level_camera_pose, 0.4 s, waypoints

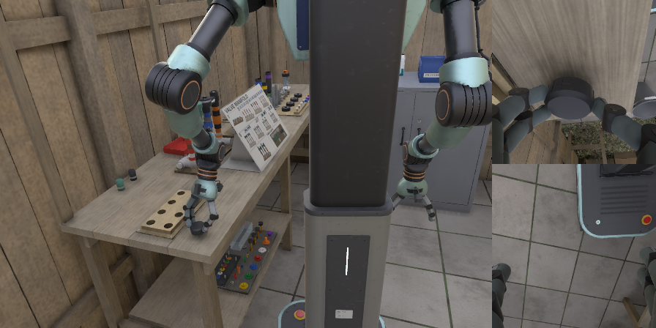R 475 701 964, 0 100 0, -99 0 11, 126, tips 0 -75 146, 12 74 147, -12 74 147. L -195 633 900, -24 91 -33, 80 0 -60, 40, tips 0 25 144, 12 -32 146, -12 -31 146. Base. Camera 1451, -3 43 90, 100 8 0
R619675491500600500401500511126t500500500i500500500m500500500 L451658475476591467580500440040t500500500i500500500m500500500 B500500500

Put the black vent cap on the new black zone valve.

L445635502471591472568499427025t500467484i500529491m500531489
